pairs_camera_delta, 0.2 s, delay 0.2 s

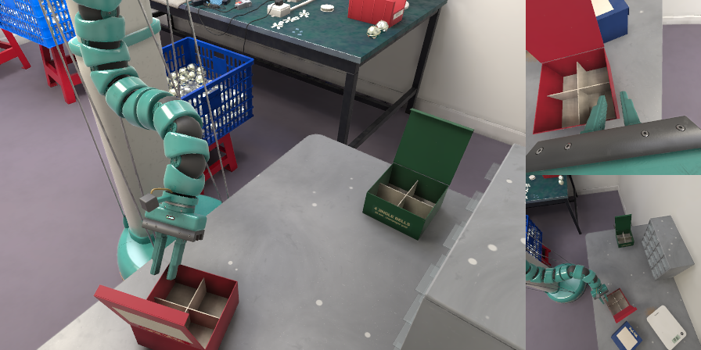R -192 185 795, -22 97 0, -94 -22 25, 25. Camera 728, 0 -76 -65

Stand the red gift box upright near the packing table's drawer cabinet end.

position x=-6 y=+27 z=+1 rotation rx=-0.1 ry=+0.3 rz=-0.3 grip=-10
